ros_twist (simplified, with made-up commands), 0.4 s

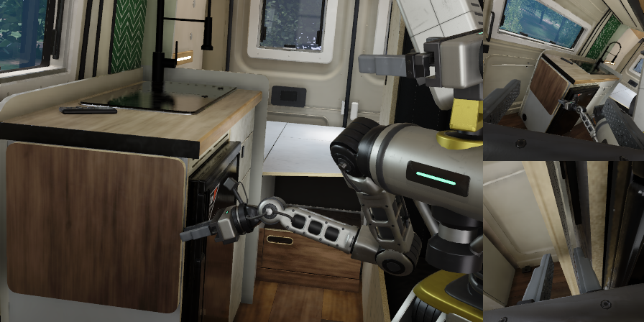R 175 -615 708, 65 -66 -38, -71 -71 1, 28. L 341 100 1180, 0 -100 -7, -98 -2 19, 110. Camera 962 624 1212, -59 -78 -22, -81 59 7

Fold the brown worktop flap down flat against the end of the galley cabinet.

right_twist: {linear: {x: -0.105, y: 0.129, z: 0.067}, angular: {x: 0.00, y: 0.00, z: 0.00}}
right_gripper: {position: 0.028}
left_twist: {linear: {x: 0.000, y: 0.000, z: 0.000}, angular: {x: 0.00, y: 0.00, z: 0.00}}
left_gripper: {position: 0.110}
